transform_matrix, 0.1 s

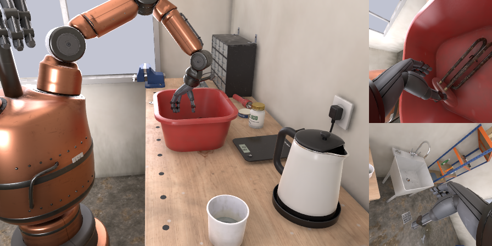R 477 -144 506, 0 0 -100, 97 -24 0, 81, tips 13 -10 103, 18 89 104, 3 90 105, -11 90 102. L 272 502 124, 23 -16 -96, 97 5 22, 66, tips 13 0 105, 17 -78 106, 3 -78 105, -11 -79 102. Camera 915 -321 563, -56 71 -43, 79 62 -1
right matrix: 0.244 0.970 0.003 0.477 0.970 -0.244 0.002 -0.144 0.003 0.003 -1.000 0.506; gripper: 0.081; thumb: 0.013 -0.010 0.103; index: 0.018 0.089 0.104; middle: 0.003 0.090 0.105; ring: -0.011 0.090 0.102
left matrix: -0.013 0.974 0.228 0.272 0.986 0.050 -0.159 0.502 -0.166 0.222 -0.961 0.124; gripper: 0.066; thumb: 0.013 0.000 0.105; index: 0.017 -0.078 0.106; middle: 0.003 -0.078 0.105; ring: -0.011 -0.079 0.102

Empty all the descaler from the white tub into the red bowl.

right matrix: 0.243 0.970 0.004 0.477 0.970 -0.243 0.003 -0.144 0.004 0.003 -1.000 0.507
left matrix: 0.048 0.976 0.213 0.280 0.987 -0.013 -0.160 0.492 -0.154 0.218 -0.964 0.175; index: 0.017 -0.079 0.105; ring: -0.010 -0.078 0.102
